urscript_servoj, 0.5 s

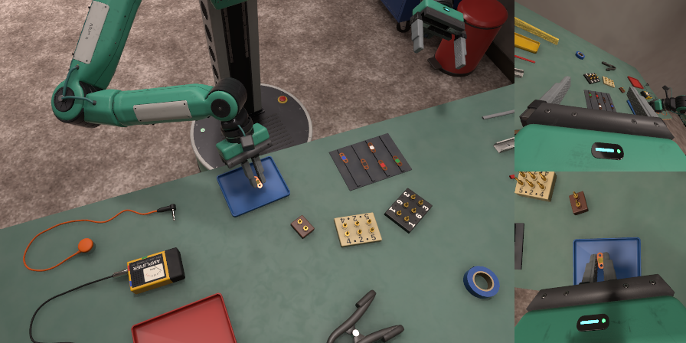R joints 43 45 -52 117 -141 84 49, 596 -214 898, 50 7 -86, 12 -99 -1, 12. L joints 6 61 -12 131 42 -29 -134, 563 261 1052, 83 -51 -20, -41 -82 40, 110. Torso joints 643. Camera 989 -362 1646, -48 18 -86, 42 91 -4
servoj([0.7577, 0.7887, -0.9140, 2.0388, -2.4546, 1.4642, 0.8576]) # right
rq_move(228) # right
servoj([0.1021, 1.0624, -0.2090, 2.2920, 0.7315, -0.5011, -2.3329]) # left
rq_move(0) # left
set_torso([0.643])

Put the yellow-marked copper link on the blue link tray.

servoj([0.6966, 0.8368, -0.9169, 2.0521, -2.4780, 1.4025, 0.8569]) # right
rq_move(236) # right
servoj([0.1027, 1.0614, -0.2095, 2.2917, 0.7308, -0.5021, -2.3328]) # left
